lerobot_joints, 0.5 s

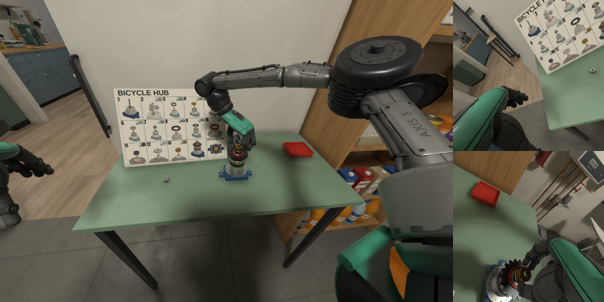R joints 124 31 -124 79 107 -112 165, 509 -269 143, -1 0 -100, -62 -79 0, 28, tips 15 25 125, 24 68 125, 6 68 125, -10 40 66, -22 39 60. L joints 59 58 -30 132 58 -101 50, 451 213 194, 0 0 -100, -100 0 0, 96, tips 15 12 123, 21 -106 124, 4 -106 125, -13 -107 122, -28 -104 102. Torso joints 233. Base. Camera 144 -37 447, 71 -36 -61, -41 -91 6
{"right_j1.pos": 124.5, "right_j2.pos": 31.5, "right_j3.pos": -124.5, "right_j4.pos": 79.0, "right_j5.pos": 107.4, "right_j6.pos": -112.5, "right_j7.pos": 164.6, "right_grip.pos": 29, "right_thumb_x.pos": 14.8, "right_thumb_y.pos": 25.4, "right_thumb_z.pos": 124.6, "right_index_x.pos": 23.5, "right_index_y.pos": 67.9, "right_index_z.pos": 125.1, "right_middle_x.pos": 6.5, "right_middle_y.pos": 68.0, "right_middle_z.pos": 125.1, "right_ring_x.pos": -9.8, "right_ring_y.pos": 40.3, "right_ring_z.pos": 65.9, "right_little_x.pos": -21.6, "right_little_y.pos": 38.7, "right_little_z.pos": 59.8, "left_j1.pos": 59.0, "left_j2.pos": 58.2, "left_j3.pos": -29.7, "left_j4.pos": 131.5, "left_j5.pos": 58.4, "left_j6.pos": -101.3, "left_j7.pos": 50.4, "left_grip.pos": 100, "left_thumb_x.pos": 15.1, "left_thumb_y.pos": 12.0, "left_thumb_z.pos": 123.1, "left_index_x.pos": 21.1, "left_index_y.pos": -105.7, "left_index_z.pos": 124.2, "left_middle_x.pos": 4.0, "left_middle_y.pos": -106.2, "left_middle_z.pos": 125.3, "left_ring_x.pos": -12.5, "left_ring_y.pos": -106.9, "left_ring_z.pos": 121.5, "left_little_x.pos": -28.1, "left_little_y.pos": -104.4, "left_little_z.pos": 102.2, "t1.pos": 232.8, "forward.pos": 0.0, "left.pos": 0.0, "turn_left.pos": 0.0}

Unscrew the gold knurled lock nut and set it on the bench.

{"right_j1.pos": 124.5, "right_j2.pos": 31.6, "right_j3.pos": -124.5, "right_j4.pos": 79.4, "right_j5.pos": 106.9, "right_j6.pos": -112.2, "right_j7.pos": 164.5, "right_grip.pos": 19, "right_thumb_x.pos": 14.8, "right_thumb_y.pos": 29.0, "right_thumb_z.pos": 124.6, "right_index_x.pos": 23.6, "right_index_y.pos": 63.9, "right_index_z.pos": 125.1, "right_middle_x.pos": 6.5, "right_middle_y.pos": 63.0, "right_middle_z.pos": 125.1, "right_ring_x.pos": -9.9, "right_ring_y.pos": 40.4, "right_ring_z.pos": 65.6, "right_little_x.pos": -21.4, "right_little_y.pos": 38.6, "right_little_z.pos": 59.8, "left_j1.pos": 59.1, "left_j2.pos": 58.2, "left_j3.pos": -29.7, "left_j4.pos": 131.5, "left_j5.pos": 58.4, "left_j6.pos": -101.3, "left_j7.pos": 50.5, "left_grip.pos": 100, "left_thumb_x.pos": 15.0, "left_thumb_y.pos": 12.0, "left_thumb_z.pos": 123.1, "left_index_x.pos": 21.1, "left_index_y.pos": -105.7, "left_index_z.pos": 124.2, "left_middle_x.pos": 4.0, "left_middle_y.pos": -106.2, "left_middle_z.pos": 125.3, "left_ring_x.pos": -12.6, "left_ring_y.pos": -106.9, "left_ring_z.pos": 121.5, "left_little_x.pos": -28.1, "left_little_y.pos": -104.4, "left_little_z.pos": 102.2, "t1.pos": 232.8, "forward.pos": 0.0, "left.pos": 0.0, "turn_left.pos": 0.0}
